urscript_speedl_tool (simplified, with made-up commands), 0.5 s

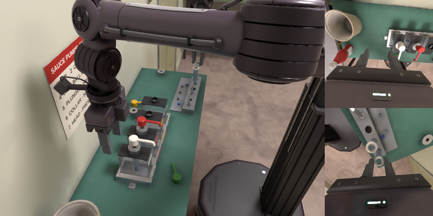R 161 577 1041, 0 100 0, -82 0 57, 27. L -117 440 422, 0 100 0, 22 0 98, 51. Base. Camera 1434, 0 63 77, 100 0 0

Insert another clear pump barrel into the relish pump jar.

right: speedl(in_tool([0.001, 0.000, -0.040, 0.00, 0.00, 0.00]), a=5)
right: rq_move(255)
left: speedl(in_tool([0.000, 0.000, 0.000, 0.00, 0.00, 0.00]), a=5)
left: rq_move(136)
set_base([0.000, 0.000, 0.000])
